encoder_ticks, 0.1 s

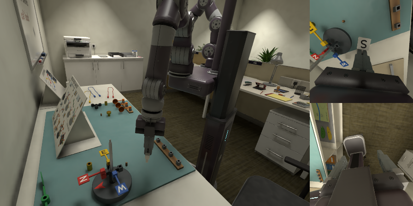R joints -4 -4 31 126 0 27 4, 304 -171 293, 0 0 -100, 0 -100 0, 94. L joints 109 40 22 100 -2 12 18, -73 564 155, -4 9 -99, -81 -59 -2, 4. Torso joints 795. Base. Camera -360 903 528, 58 -72 -39, -76 -65 6
2003,2001,2403,3482,2048,2354,2093,94,3293,2500,2298,3189,2031,2187,2256,4,795,0,0,2048

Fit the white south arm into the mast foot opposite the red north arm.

2002,2001,2403,3482,2047,2355,2094,94,3268,2538,2262,3126,2047,2276,1979,0,795,0,0,2048
